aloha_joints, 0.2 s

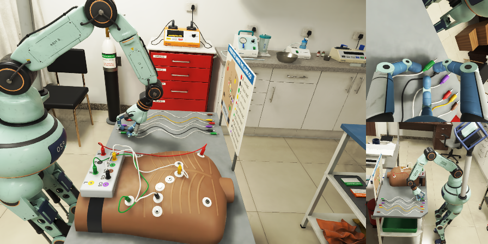R joints -14 43 106 7 55 -111, 330 120 13, -51 -1 -86, -44 86 25, 26, tips 0 -21 132, 18 11 132, -18 10 132. Torso joints 303. Base. Camera 538 -828 631, 5 86 -50, 100 -2 6
[-0.247, 0.758, 1.849, 0.118, 0.956, -1.942, 0.18, 0.000, -0.021, 0.132, 0.018, 0.011, 0.132, -0.018, 0.010, 0.132, 0.303, 0.000, 0.000, 0.000]

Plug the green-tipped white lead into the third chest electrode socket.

[-0.249, 0.775, 1.847, 0.118, 0.940, -1.944, 0.18, 0.000, -0.021, 0.133, 0.018, 0.010, 0.133, -0.018, 0.010, 0.132, 0.303, 0.000, 0.000, 0.000]
